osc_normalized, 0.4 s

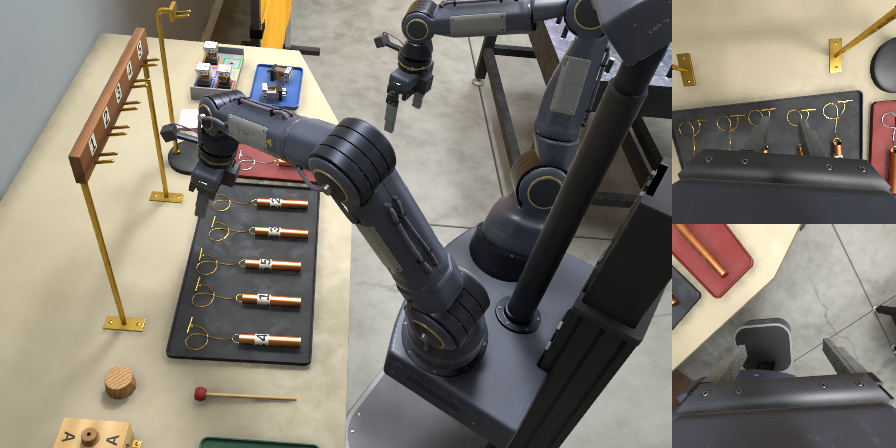R 393 -205 153, 0 0 -100, 0 -100 0, 110. L 553 256 120, 19 11 -98, 40 -92 -2, 41. Camera -98 844 966, 36 -60 -72, -81 -58 8

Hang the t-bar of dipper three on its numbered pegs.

[-0.009, -0.031, 0.002, 0.000, 0.000, 0.000, -1.00, 0.222, -0.206, -0.385, 0.028, -0.085, 0.178, 0.25]
